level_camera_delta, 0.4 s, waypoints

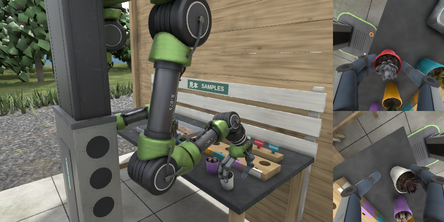R 273 458 750, -3 100 -1, -97 -3 -25, 69, tips 0 -26 146, 12 54 146, -12 64 143. L 18 464 1054, -1 100 0, 55 0 84, 49, tips 0 33 145, 12 -33 146, -12 -33 147. Base. Camera 1320, 0 25 97, 100 1 0

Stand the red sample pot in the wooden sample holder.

R501506501501500497479t500508500i500498500m500492503 L501500500500500499485t500493499i500505499m500504499 B500500500
